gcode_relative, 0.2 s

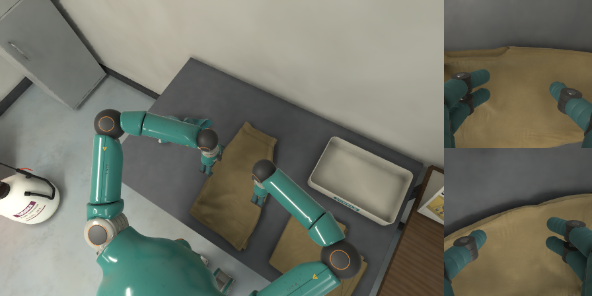R 474 -111 126, 0 -5 -100, -100 1 0, 65, tips 0 -44 146, 12 39 147, -12 39 146. L 474 116 124, -1 4 -100, 100 0 -1, 65, tips 0 44 146, 12 -38 146, -12 -39 146. Base. Camera 229 -203 1170, 28 29 -92, 53 -84 -10

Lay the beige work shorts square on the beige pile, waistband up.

T1 G91 G1 X-2.0 Y6.2 Z-17.8 A0.9 B0.0 C0.0 S70.4
T2 G91 G1 X1.3 Y-2.7 Z-18.9 A-0.9 B0.0 C0.0 S70.3
